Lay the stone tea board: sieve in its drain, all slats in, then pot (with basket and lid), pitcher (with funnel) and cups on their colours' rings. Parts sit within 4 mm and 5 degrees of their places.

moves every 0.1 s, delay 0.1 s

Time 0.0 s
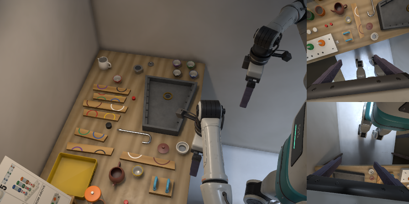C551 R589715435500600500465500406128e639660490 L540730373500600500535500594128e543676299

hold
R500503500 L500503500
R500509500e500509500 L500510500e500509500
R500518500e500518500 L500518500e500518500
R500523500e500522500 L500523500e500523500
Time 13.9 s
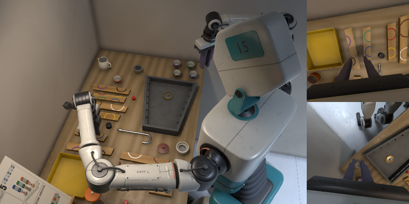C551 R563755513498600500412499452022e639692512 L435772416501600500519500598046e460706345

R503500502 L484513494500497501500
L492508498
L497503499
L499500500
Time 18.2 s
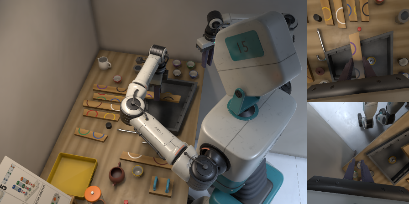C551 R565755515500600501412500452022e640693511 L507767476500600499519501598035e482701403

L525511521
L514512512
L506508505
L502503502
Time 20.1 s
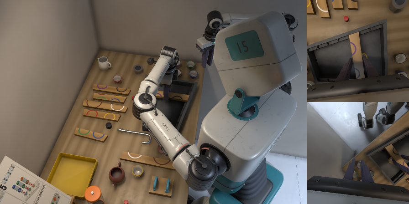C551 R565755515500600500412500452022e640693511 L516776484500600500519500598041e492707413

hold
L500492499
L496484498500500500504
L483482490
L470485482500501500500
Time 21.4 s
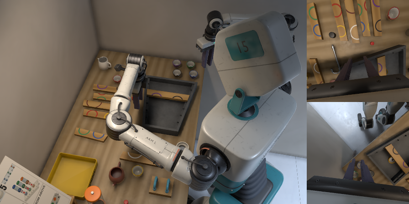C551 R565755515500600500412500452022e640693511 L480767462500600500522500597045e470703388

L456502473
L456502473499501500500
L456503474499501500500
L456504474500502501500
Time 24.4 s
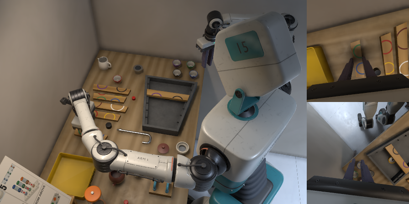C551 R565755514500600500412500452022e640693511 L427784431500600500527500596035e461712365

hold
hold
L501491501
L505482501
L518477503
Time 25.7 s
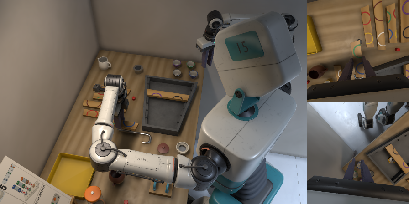C551 R565755515500600500412500452022e640693511 L466769437499600500523500597035e461704361

L552495508499498499500
L552497508500498499500
L552499508e506493521
L551502507500499499500
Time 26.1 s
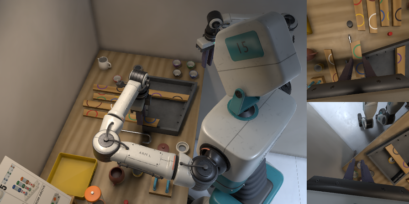C551 R565755515500600500412500452022e640693511 L489767440500600500521500598035e463702369

L547505507
L534509505500499499500
L520511503
L510508501
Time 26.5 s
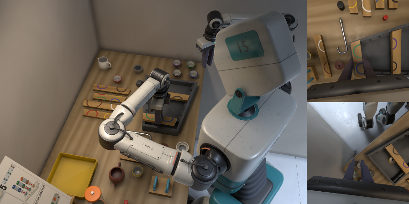C551 R565755515500600500412500452022e640693511 L507770443500600499520501598035e466701379

L503503501
hold
hold
L500500500
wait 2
L500505500
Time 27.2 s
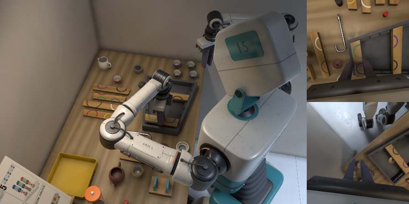C551 R565755515500600500412500452022e640693511 L508771443501600500520500598035e467702380

L500509500500499501500
L500510500
L500508500
L500505500
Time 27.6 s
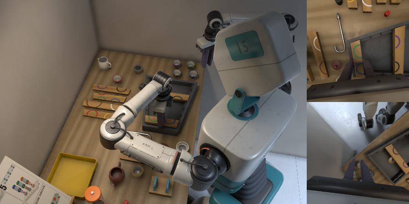C551 R565755515500600500412500452022e640693511 L508775443500600500519500598035e467704381

L500502500501500500510
L500500500500500500506
hold
hold
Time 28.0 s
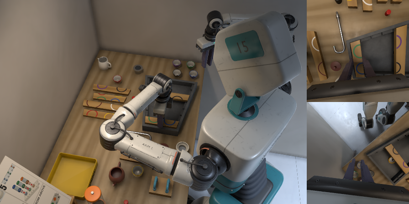C551 R565755514500600500412500452022e640693511 L508776443500600500519500598035e467704381

hold
hold
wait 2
L499493500
L495486501500500500504
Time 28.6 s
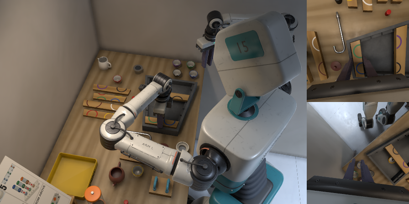C551 R565755515500600500412500452022e640693511 L508776443500600500519500598041e467704381

L480485504
L465489507
L456493510
L452496511
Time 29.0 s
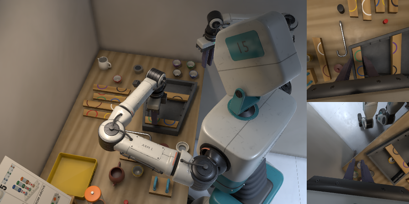C551 R565755515500600500412500452022e640693511 L500770445500600500519500598045e466702378

L451499511
L450501511501500500500
L450502511
L451502511
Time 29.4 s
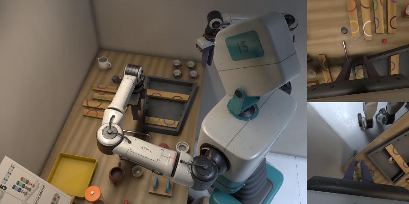C551 R565755515500600501412500452022e640693511 L478769450501600500519500598045e465704376

L451503511500501501500
L451505511
L453508511
L457511511
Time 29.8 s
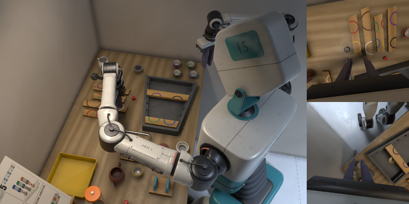C551 R565755515500600501412500452022e640693511 L456770455501600500520500598045e466706381

L468513508
L482513505
L492508503
L497503502
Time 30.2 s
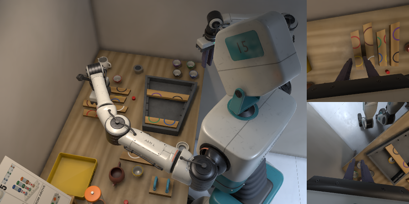C551 R565755515500600501412500452022e640693511 L442776458501600500520500598045e470709389

hold
hold
hold
L500506501
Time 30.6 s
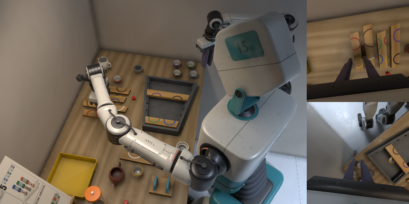C551 R565755515500600500412500452022e640693511 L441777458500600500520500598045e470710389

L499513501
L499516500
L499515500
L500512501
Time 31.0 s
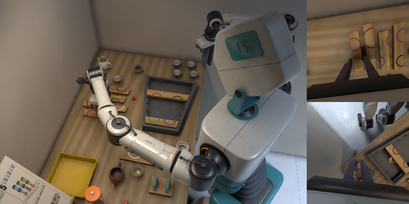C551 R565755515500600500412500452022e640693511 L441782459500600500520500598045e470712390

L500509501
L500505500
hold
hold
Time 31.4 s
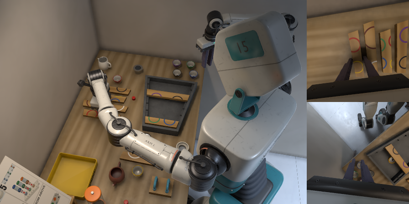C551 R565755515500600500412500452022e640693511 L441785459500600500520500598045e471714390

hold
L500500500500500500481
hold
hold
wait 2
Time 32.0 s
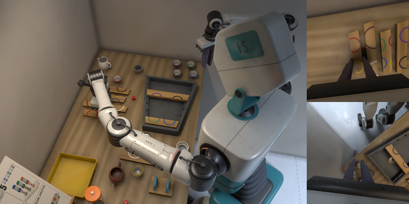C551 R565755515500600500412500452022e640693511 L441785459500600500520500598035e471714390

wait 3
L501492500
L504484500
L516478501
L529477502
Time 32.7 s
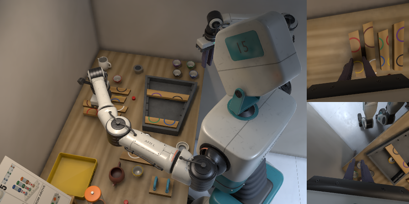C551 R565755515500600500412500452022e640693511 L443781459500600500520500598035e470712389

L539479503e496485490
L546484502e497487491
L549488502e499491496
L549491502e501493500
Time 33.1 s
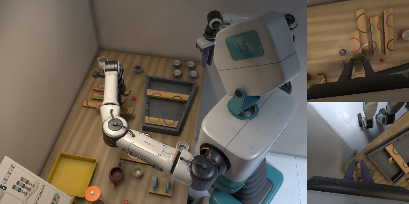C551 R565755514500600500412500452022e640693511 L461773460499600500520500598035e468706385

L549492503
L549494503
L550495503
L550495503
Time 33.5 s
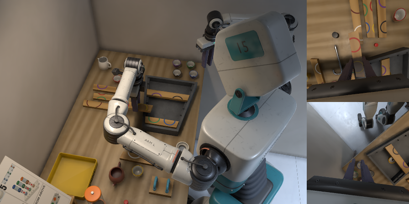C551 R565755515500600500412500452022e640693511 L482769461500600500520500598035e469703386

L550496503
L550498503
L548501503500500500500
L544505503
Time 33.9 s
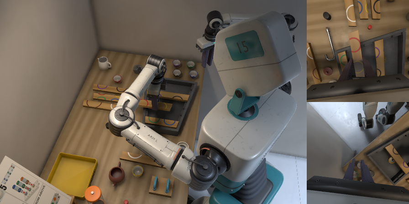C551 R565755515500600500412500452022e640693511 L505768462500600500520500598035e473702392

L531509502
L518511501
L508507501
L503503501
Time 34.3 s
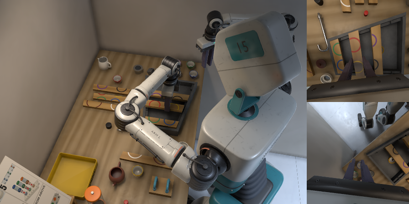C551 R565755515500600500412500452022e640693511 L517772462500600500520500598035e477703398

L501501500
hold
hold
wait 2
L499504500
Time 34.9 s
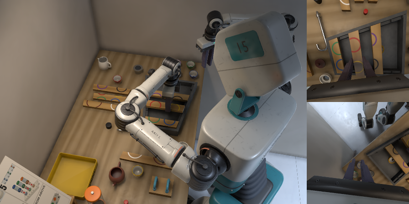C551 R565755515500600500412500452022e640693511 L517772462500600500520500598035e478703399

L499509500
L499509500
L500507500
L500504500
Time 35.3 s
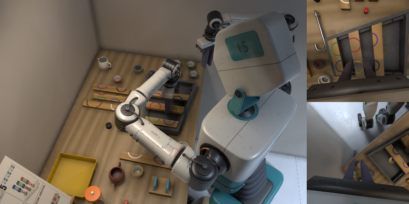C551 R565755515500600500412500452022e640693511 L517775462500600500520500598035e477705399

L500502500500500500510
L500501500500500500506
hold
hold
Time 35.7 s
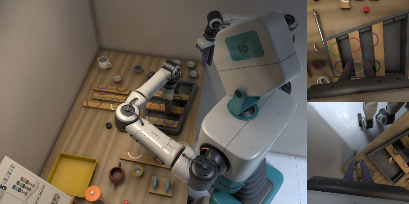C551 R565755515500600500412500452022e640693511 L517777462500600500520500598035e477705399

hold
hold
hold
hold
L500492499
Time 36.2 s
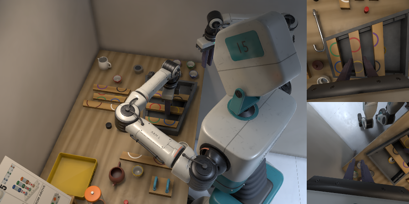C551 R565755515500600500412500452022e640693511 L517777462500600500520500598041e477705399

L498484496
L493479484
L487478471
L483480462
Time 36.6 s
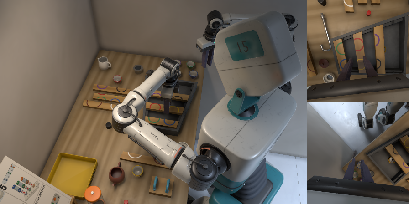C551 R565755515500600500412500452022e640693511 L515769458500600500520500598041e475702396

L481483458
L480485456e482492457
L480486455e484492453
L480487454
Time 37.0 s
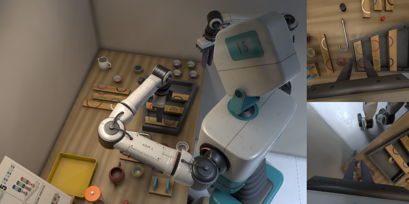C551 R565755515500600500412500452022e640693511 L506762439500600501520499598041e466698378

L480488455
L480489455
L480490454
L480491455
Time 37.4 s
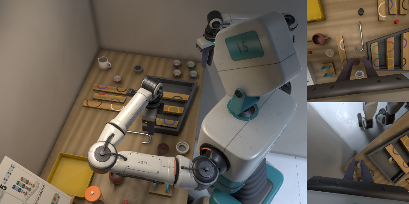C551 R565755515500600500412500452022e640693511 L497757419500600501520499598041e461698356

L481493458e504502451
L485498467
L490503478
L495503490
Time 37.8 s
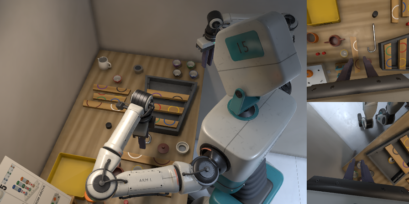C551 R565755514500600500412500452022e640693511 L489755402500600501520499598041e463700332

hold
L500500500
hold
B500500501
B500500508
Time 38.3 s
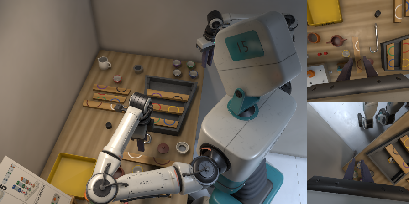C551 R565755515500600500412500452022e640693511 L489755401500600500520500598041e463700332

B500500520
R499500500 B500500534
B500500546
R499500499 L500500499 B500500556
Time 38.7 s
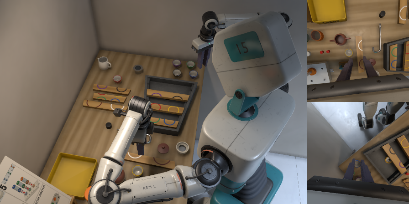C551 R558755513500600500415500447022e633693514 L488755395500600500514500599041e466700325

B500500564
L500500499 B500500570
R499500500 B500500572
B500500570
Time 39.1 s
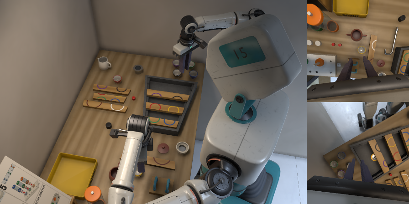C551 R533755505500600500427500432022e607693521 L489755376500600500494500600041e481700302

B500500566
B500500560
R501500500 B500500551
B500500540
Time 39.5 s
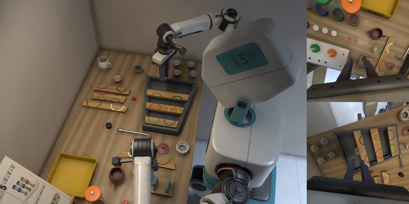C551 R510755491500600500443500418022e578693522 L493755356500600500474500597041e500700282

B500500527
R500500501 L500500501 B500500512
R501500502
L499500501
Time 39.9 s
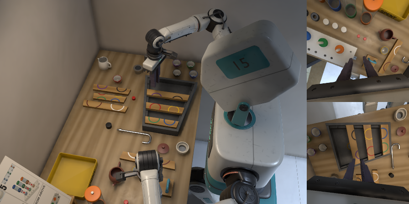C551 R501755484500600501450500413022e567693520 L496755347500600500466500594041e510700275

hold
L500500500
hold
hold
R500502491
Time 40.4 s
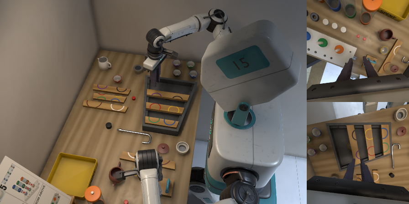C551 R502755484500600500450500413022e568693521 L496755348500600500466500594041e509700275

R500504479500499501524
R499507466501497502500
R498509457501496502500
R498510452501496502500e473487485
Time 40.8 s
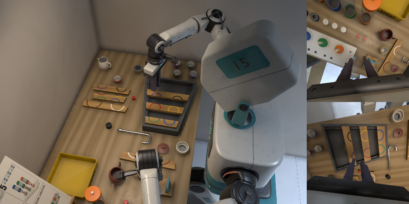C551 R501758473498600501453500412032e560691518 L496755348500600500466500594041e509700275

R498510450501495503500
R499510449501494504500
R499511449501494504500
R498510449501494504500e465489471
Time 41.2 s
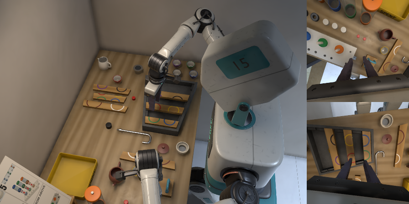C551 R501762454494600504459501409046e550686511 L496755348500600500466500594041e509701275

R498510449501493504500e466489467
R498510449500493504500e467492464
R498511450500494504500e469495462
R498511450500494504500e470497458
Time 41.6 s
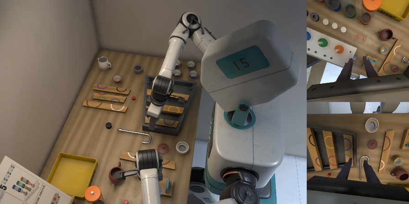C551 R500766431488599505468501405046e534682496 L496755348500600500466500594041e509700275

R498511450500494504500e473500456
R498512451500495503500e476502455
R498513454500496503500e480504456
R499512465
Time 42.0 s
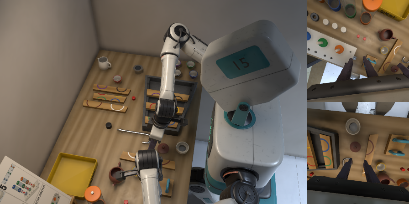C551 R499772409482598505476501403046e521681476 L496755348500600500466500594041e509700275

R500510478499499501500
R500506490
R499502497
hold
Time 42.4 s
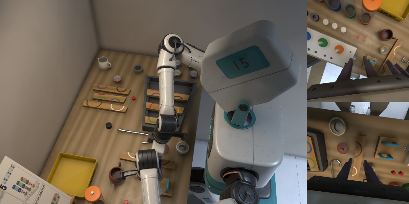C551 R498776398480598505478500402046e516683465 L496755348500600500466500594041e509700275

R500500500
hold
hold
R501509501500499500500
R501517501
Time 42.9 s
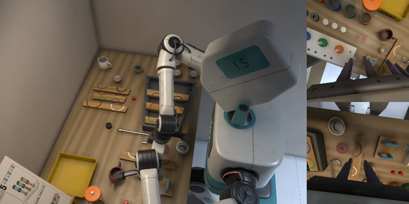C551 R498778398480598504479500402046e516684465 L496755348500600500466500594041e509700275

R501517500500499500500
R501513500
R500508500
hold
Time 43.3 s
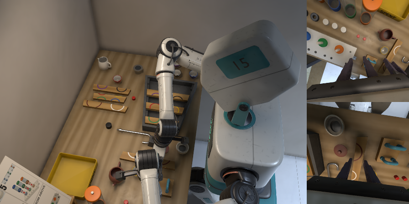C551 R499783398480598504480500402046e515687464 L496755348500600500466500594041e509700275

hold
R500500500500500500480
hold
hold
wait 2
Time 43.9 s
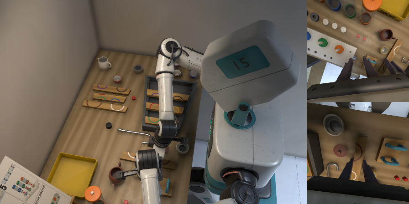C551 R499784398480598504480500402035e515688464 L496755348500600500466500594041e509700275

hold
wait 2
R501491501500502500500
R501481504500506500500
R502473516500514500500
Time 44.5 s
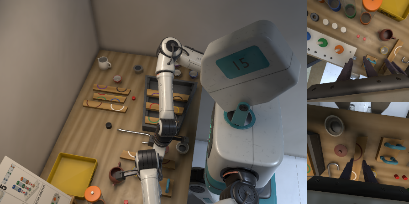C551 R499781398480598505477500403035e515687464 L496755348500600500466500594041e509700275

R504469530500523500500
R505473543500531500500e519479528
R507480551501537500500e521482530
R508486552501540500500e522488532
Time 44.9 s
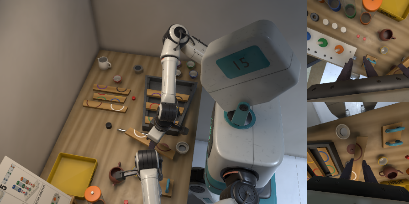C551 R501769413483598512441499419035e521679474 L496755348500600500466500594041e509700275

R508490551500541500500e522493531
R507493550500542499500e522495530
R507495548501543499500e522497528
R508496546501543500500e522500527
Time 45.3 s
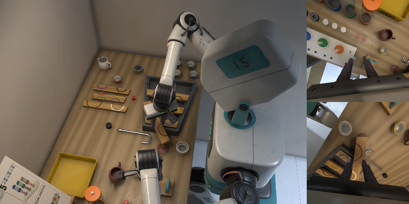C551 R504765436494598519404500471035e532675488 L496755348500600500466500594041e509700275

R508497545501542500500e524501527
R508498544501542500500e525503526
R507498543501543500500e526505525
R507499543501542500500e528507525
